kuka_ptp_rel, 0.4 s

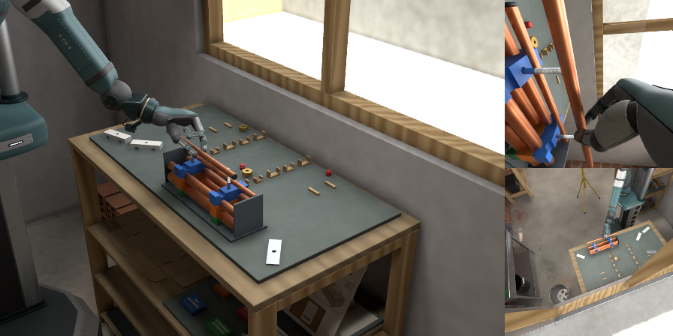R joints -46 30 117 -32 -49, 506 442 185, 72 9 -69, 9 97 23, 3, tips 15 34 124, 16 59 125, 7 45 62. Torso joints 611. Base. Camera 1658 -254 853, -71 53 -47, 60 80 -1

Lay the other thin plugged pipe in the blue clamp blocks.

PTP_REL {A1 -0.06, A2 4.57, A3 -1.68, A4 -0.55, A5 -1.77}
GRIP(0.0)
